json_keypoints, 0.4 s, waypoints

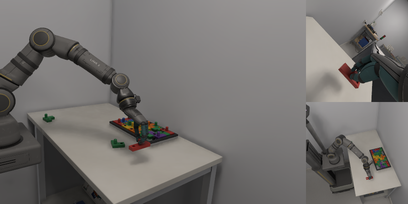R 434 -352 93, 0 -8 -100, 2 -100 8, 6, tips 13 31 105, 20 48 105, 5 50 106. Base. Camera -58 -972 435, 64 73 -25, 76 -64 7
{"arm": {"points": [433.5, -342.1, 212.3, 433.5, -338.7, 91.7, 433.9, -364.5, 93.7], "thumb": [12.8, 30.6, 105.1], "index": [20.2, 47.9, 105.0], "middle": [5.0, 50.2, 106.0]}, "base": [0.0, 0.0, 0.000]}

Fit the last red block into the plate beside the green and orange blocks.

{"arm": {"points": [518.7, -244.8, 216.4, 518.4, -244.1, 95.9, 528.8, -261.1, 97.5], "thumb": [13.1, 36.5, 103.6], "index": [19.3, 46.4, 104.9], "middle": [5.6, 46.0, 104.5]}}
